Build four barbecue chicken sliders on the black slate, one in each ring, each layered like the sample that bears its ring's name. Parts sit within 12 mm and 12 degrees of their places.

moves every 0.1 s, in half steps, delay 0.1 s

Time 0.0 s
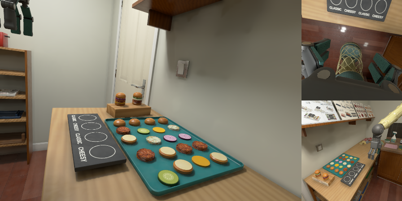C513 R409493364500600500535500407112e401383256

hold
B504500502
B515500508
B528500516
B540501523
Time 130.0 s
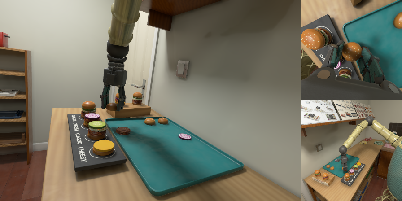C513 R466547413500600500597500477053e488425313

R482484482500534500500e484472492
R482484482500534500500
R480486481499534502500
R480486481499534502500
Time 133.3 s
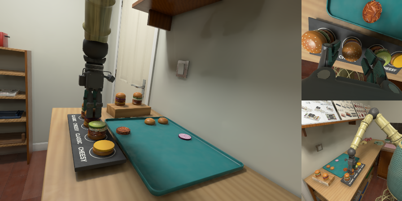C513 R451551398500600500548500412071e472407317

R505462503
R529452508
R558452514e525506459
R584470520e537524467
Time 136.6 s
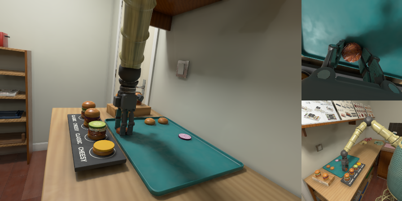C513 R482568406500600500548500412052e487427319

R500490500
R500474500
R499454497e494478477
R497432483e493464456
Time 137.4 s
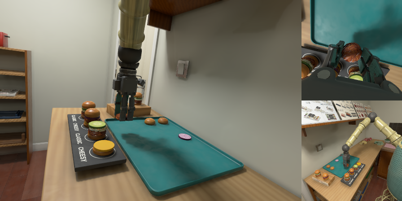C513 R481550399500600501548500412052e484415305

R487474397e491464408
R486488394e492472411
R485496393e492478413
R485506401e494484423
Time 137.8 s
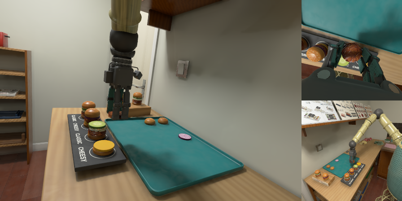C513 R478543374500600501548501412052e482406280

R486514412e494490436
R491518437e496496460
R495516462e499500479
R497510483e501500494
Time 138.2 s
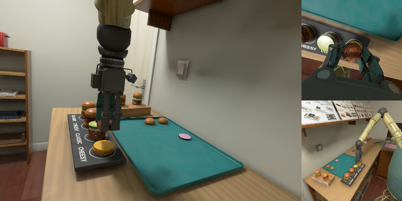C513 R476545358500600501548501412052e481405270

R498506495e502500501
R498504499e501502503
hold
hold
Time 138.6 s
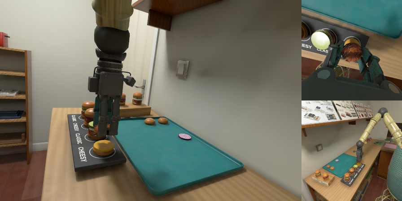C513 R475547356500600500548500412052e481405270

hold
R500508500
R500520500
R499534502
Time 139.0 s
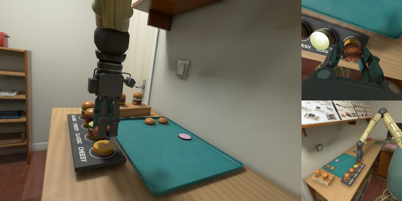C513 R475548356500600500548500412052e481405270

R499540502e514514530
R500536500e512514524
R500524500e507508517
R498512499e503504508
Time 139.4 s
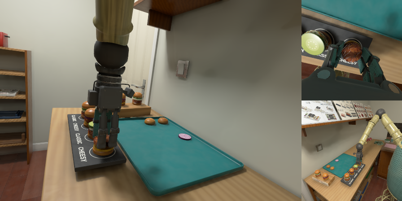C513 R475556356500600500548500412052e484408277

R497504501501500498519e500500504
Re499500502
hold
R500500500
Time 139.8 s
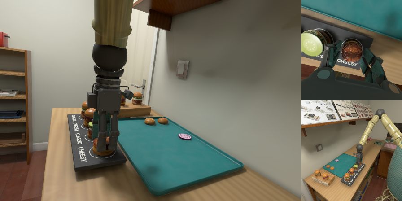C513 R475557356500600500548500412071e484408277

hold
R500496500
R500490500
R503476504
R511464510
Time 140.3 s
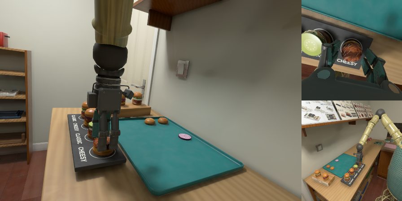C513 R475556356500600500548500412071e484408277

R536460530
R562466550e518518496
R577478561499500502500e529532510
R584490565e528536525
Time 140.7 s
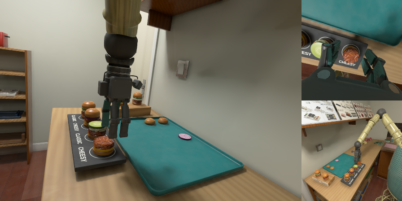C513 R483548362501600500548500412071e484408274

R584496565e527536536
R583500567e527538540
R583504567e525540544
R584508565e524544546
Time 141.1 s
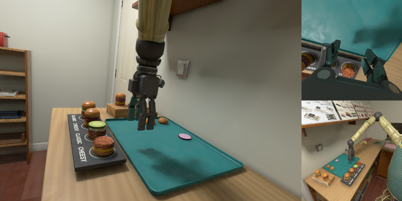C513 R501547376499600500548500412071e491416281

R583510567e524544550
R583512567e522546554
R583514567e521552556
R583516567e518554556
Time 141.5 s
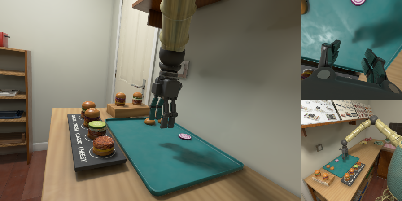C513 R519549391499600499548500412071e496427291

R584520565e517558560
R582522564e513560563
R575526560e510560559
R565526553e509558554
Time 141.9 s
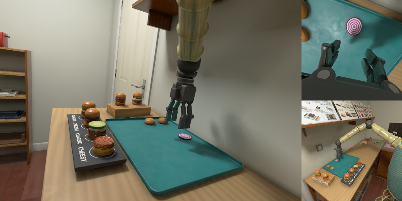C513 R539554406499600499548500412071e500443308

R546524537
R527520523502500496500
R512512511
R503506504
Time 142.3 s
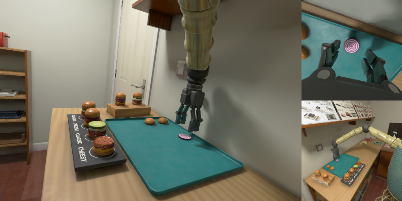C513 R548559413500600500548500412071e501451314

hold
R500500500
hold
hold
R498508499
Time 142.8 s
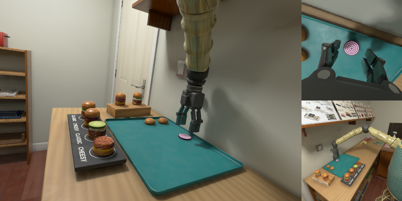C513 R548559413501600500548500412071e501450314

R498518499
R498532499
R500540500
R500536500
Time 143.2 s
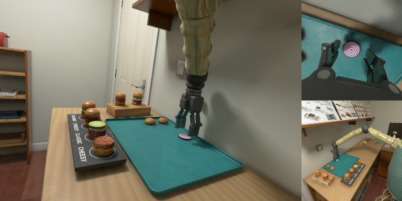C513 R548564413501600500548500412071e502452315

R500524500
R498510499
R497504501
hold
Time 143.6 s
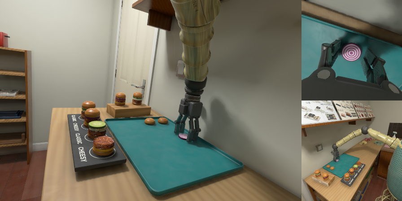C513 R548569413501600500548500412071e502455316

R500500500500500500478
hold
hold
hold
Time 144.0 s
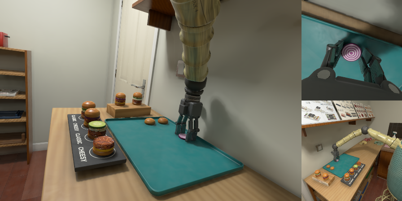C513 R548569413501600500548500412053e502455316

R499498502
R499496502
R500490500
R498474499e501490489
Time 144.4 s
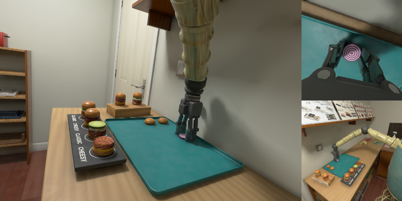C513 R548568413500600500548500412051e502455316

R490460493
R466454474
R439456453
R424460441e490430436
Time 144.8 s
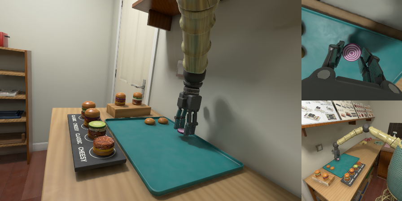C513 R543560410501600500548500412051e501449312

R420466437499500502500e489436434
R416472435e485438436
R416474435e481440441
R415476434e480444443
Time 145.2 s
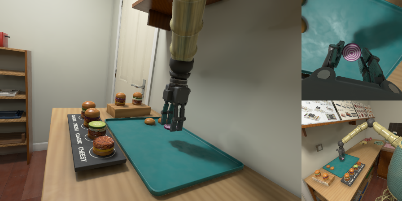C513 R524553394501600501548500412051e497430295

R414478436e478446446
R416480435e477450448
R416482435e474452449
R415482434e472454450
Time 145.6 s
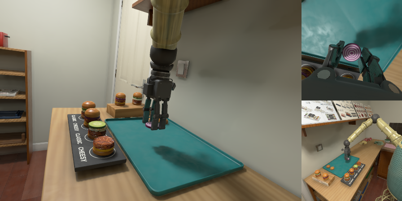C513 R506548380501600501548500412051e492418284

R415482434e471456452
R415486434e472460454
R416488435e471462456
R422494438e472466463
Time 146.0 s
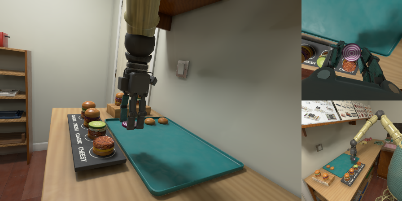C513 R490545368501600501548500412051e487411276

R429498446e476472472
R448504460e484482483
R467508477e492492494
R484508487e498500499
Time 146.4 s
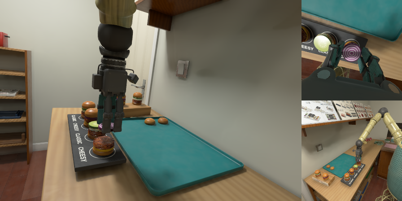C513 R477545357500600501548500412051e481404269

R496506496e502502501
Re504502502
hold
hold
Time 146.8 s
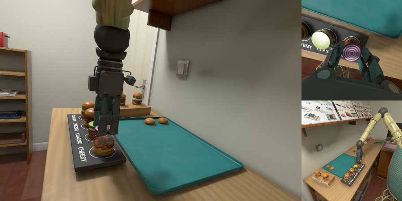C513 R476546356500600500548500412051e481404269

R497500501
R497502501
R499512502
R502524501
R502532501e510512521
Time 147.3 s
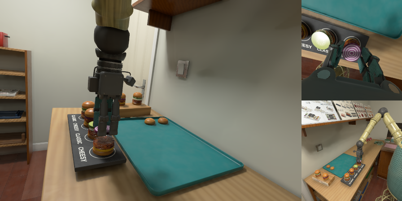C513 R475547356500600500548500412051e481404271

R500532500e510514521
R500522500e506508514
R500508500500500500520e503502508
Re501500503
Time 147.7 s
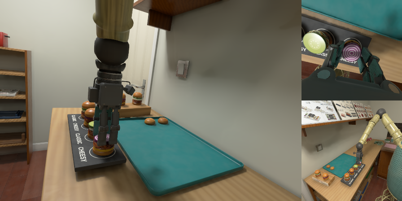C513 R476553356500600500548500412051e483407275

hold
R499500502
hold
R500496500
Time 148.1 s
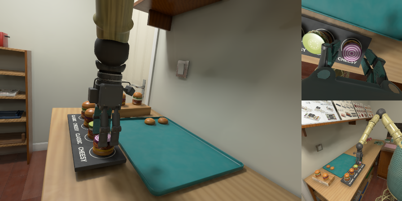C513 R476554356500600500548500412071e483407275

R500490500
R501478507e496496487
R506466519e495494488
R518464548e500500509
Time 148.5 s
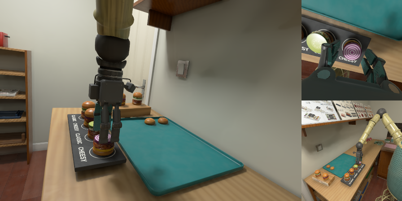C513 R476550357500600500548500412071e483406274

R529470575e509510536
R536484592e514520556
R539494600e515526568
R539500600e517530573
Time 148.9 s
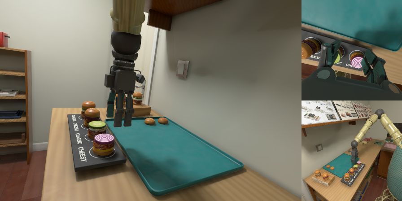C513 R483545374500600499548500412071e484408280

R540504599e515532573
R540508599e514536574
R539510600e512540573
R539512600e509542574
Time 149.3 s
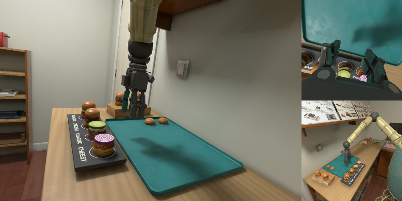C513 R491546395499600499548500412071e487416296

R540516599e507546575
R540518599e507550575
R540520599e504552576
R539522596e500556576
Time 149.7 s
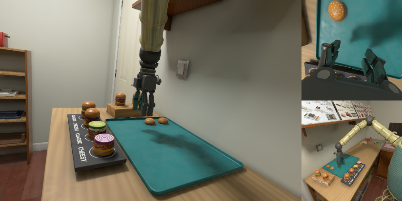C513 R501550420499600499548500412071e489429318

R537524595e498560575
R536526588e495560572
R531528576e494556564
R522526554e494544546
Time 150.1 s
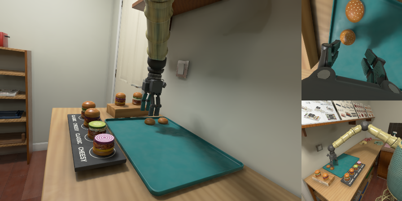C513 R508556439499600499548500412071e489443333

R513522531e497530528
R506514514
R502506505
R502502501
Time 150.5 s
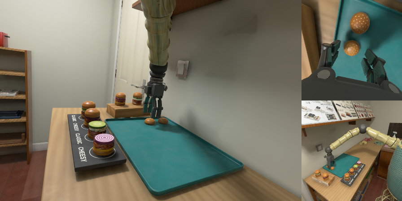C513 R510559443500600500548500412071e488447337

hold
hold
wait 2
R496508498
R496518498
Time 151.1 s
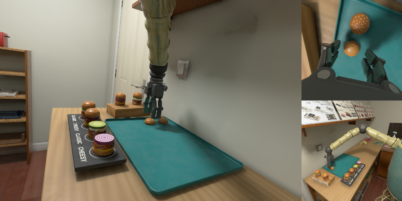C513 R510559443500600500548500412071e488447337

R496530498
R498538499
R500532500
R502520501
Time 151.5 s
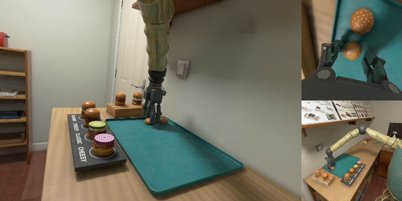C513 R510567443500600500548500412071e489450339

R500510500
R498506499
hold
hold
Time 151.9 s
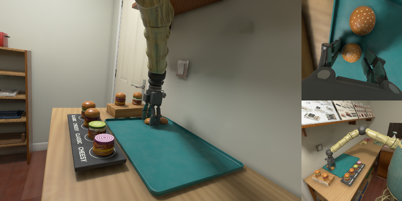C513 R510568443500600500548500412071e489451339

R500498500500500500478
hold
hold
hold
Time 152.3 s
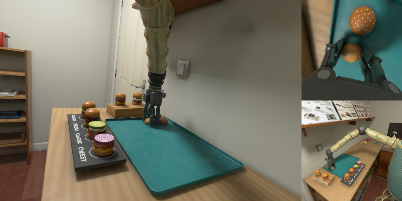C513 R510568443500600500548500412053e489451339

hold
R500496500
R498488499
R498470499e501486489
R496452496e500474482
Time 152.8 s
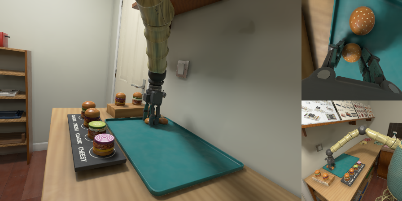C513 R510567443500600500548500412052e489450339

R490432475e498448465
R479422449e499428445
R470430426e501422427
R465444410e500424420
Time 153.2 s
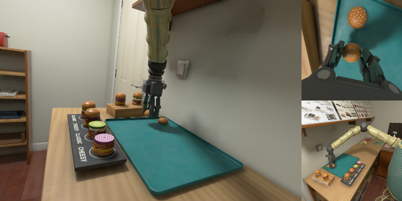C513 R507552435500600500548500412052e488436327

R462460402e499430414
R459468399e499438414
R458474398e496444415
R459478396e493448416
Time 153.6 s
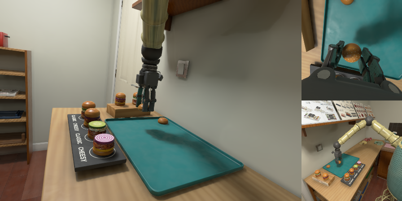C513 R498543414501600501548500412052e488421309

R457486395e492454415
R457490395e491458417
R457492395e489462416
R458494393e488466418
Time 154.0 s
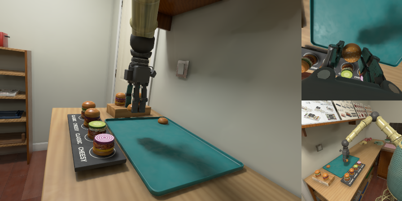C513 R489540392500600501548501412052e485411291

R458498393e485470419
R459502396e484474420
R459508400e485480427
R463512409e487484437
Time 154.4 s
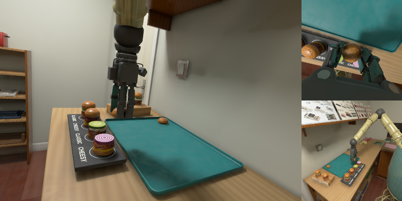C513 R481540369500600501548501412052e482405273

R473516435e492490458
R482516460e497496480
R492514480e501500494
R496508494e502502501
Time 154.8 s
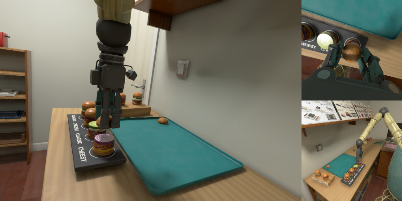C513 R476543357500600501548500412052e480404267

Re502502501
hold
hold
R502514501
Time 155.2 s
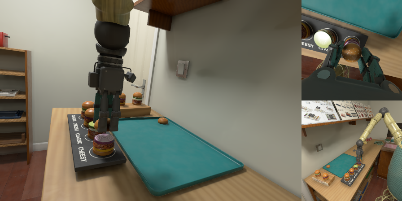C513 R475544356500600500548500412052e481404267

R502526501
R501532503
R502530501e510510521
R500520500e509508513
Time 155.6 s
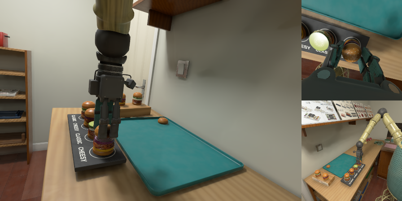C513 R476550356500600500548500412052e483406272

R500510500501500498519e504504506
hold
hold
hold
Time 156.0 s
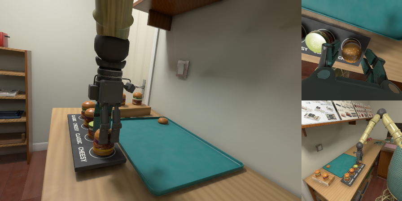C513 R476551356500600500548500412071e483407273

hold
R497496501
R497488501
R499470502
R504456506
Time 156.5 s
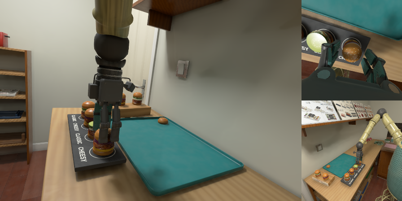C513 R476550357500600500548500412071e482405271

R521454538e500500496
R539464574e512514529
R550480595e518522556
R552492601e521528569
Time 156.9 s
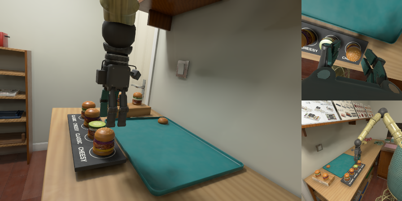C513 R480541364500600500548500412071e482406272

R552498601e521532573
R553502599e519534577
R555506600e517538576
R555510600e515542577
